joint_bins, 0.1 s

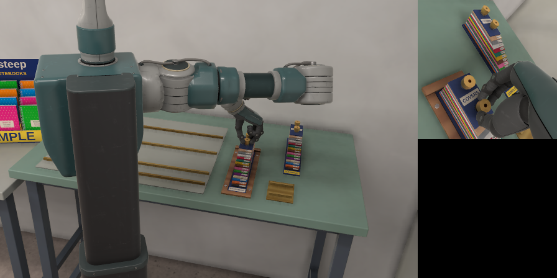R joints 95 95 -118 125 -136 91 -55, 334 -465 82, 1 0 -100, 5 -100 0, 13, tips 14 33 124, 24 61 125, 6 61 125, -10 40 60, -21 40 54. Torso joints 740. Base. Camera -854 7 768, 84 -24 -48, -25 -97 4

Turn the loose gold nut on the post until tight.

126 117 131 115 151 140 162 1 128 128 128 128 128 128 128 128 128 128 129 127 128 128 128 128 128 128 128
